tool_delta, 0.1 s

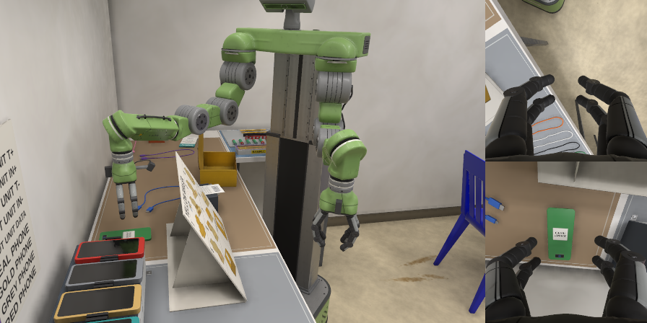R -339 542 1019, 1 100 0, 34 0 -94, 89, tips 19 -53 147, 18 52 147, -18 52 147, -18 -53 147. L 251 528 830, 0 100 0, 97 0 -26, 36, tips 18 26 146, 18 -26 147, -18 -26 146, -18 26 147. Base. Camera 1464, 1 35 93, 100 -3 0

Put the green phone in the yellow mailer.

R484484541500499509501t500500500i500500500m500500500r500499500 L500500500t500500500i500499500m500500500r500500500 B500500500
